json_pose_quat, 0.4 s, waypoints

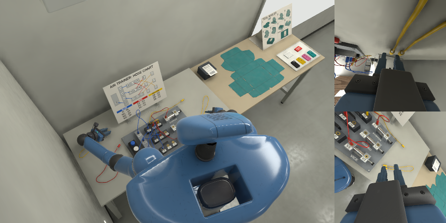R 434 -279 220, 60 30 -74, 79 -37 50, 22. L 614 386 31, 41 -67 -62, 85 53 -1, 24. Base. Camera -262 286 1586, 49 -20 -85, -32 -95 4
{"right": {"position": [0.434, -0.279, 0.220], "rotation": [0.067, 0.747, 0.558, 0.354], "gripper": 0.022}, "left": {"position": [0.614, 0.386, 0.031], "rotation": [0.381, 0.434, 0.787, -0.215], "gripper": 0.024}, "base": [0.000, 0.000, 0.000]}

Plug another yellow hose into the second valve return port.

{"left": {"position": [0.614, 0.386, 0.017], "rotation": [0.383, 0.433, 0.787, -0.215]}}
